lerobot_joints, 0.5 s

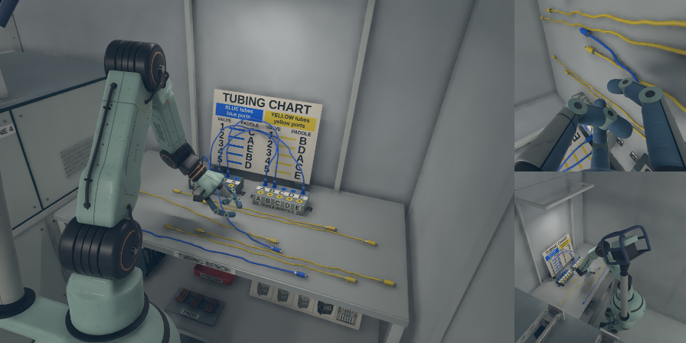R joints -7 21 124 -66 58 -2, 375 -140 84, 2 -76 -65, 47 58 -67, 29, tips 0 28 102, 17 9 147, -17 9 147. Torso joints 252. Base. Camera -447 -423 712, 84 22 -49, 28 -96 4
{"j1.pos": -7.4, "j2.pos": 21.2, "j3.pos": 124.1, "j4.pos": -65.9, "j5.pos": 57.8, "j6.pos": -1.9, "grip.pos": 20, "thumb_x.pos": 0.0, "thumb_y.pos": 28.1, "thumb_z.pos": 102.3, "index_x.pos": 17.0, "index_y.pos": 9.3, "index_z.pos": 146.6, "middle_x.pos": -16.9, "middle_y.pos": 9.2, "middle_z.pos": 146.9, "t1.pos": 252.5, "forward.pos": 0.0, "left.pos": 0.0, "turn_left.pos": 0.0}

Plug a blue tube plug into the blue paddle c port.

{"j1.pos": 5.1, "j2.pos": 24.3, "j3.pos": 124.7, "j4.pos": -67.1, "j5.pos": 54.8, "j6.pos": -26.4, "grip.pos": 20, "thumb_x.pos": 0.0, "thumb_y.pos": 28.2, "thumb_z.pos": 102.3, "index_x.pos": 16.9, "index_y.pos": 9.3, "index_z.pos": 146.6, "middle_x.pos": -16.8, "middle_y.pos": 9.2, "middle_z.pos": 147.0, "t1.pos": 252.5, "forward.pos": -0.1, "left.pos": 0.1, "turn_left.pos": 0.0}
